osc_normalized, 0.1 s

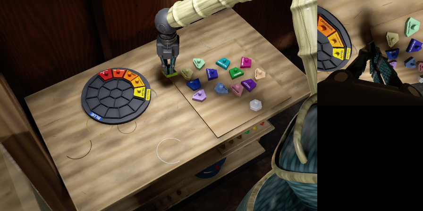R 784 -209 114, -1 0 -100, -67 -74 1, 9. Base. Camera 37 391 1188, 47 -34 -81, -63 -78 -4

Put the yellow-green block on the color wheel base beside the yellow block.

[0.002, 0.105, -0.005, -0.003, 0.004, -0.189, 1.00, 0.000, 0.000, 0.000]
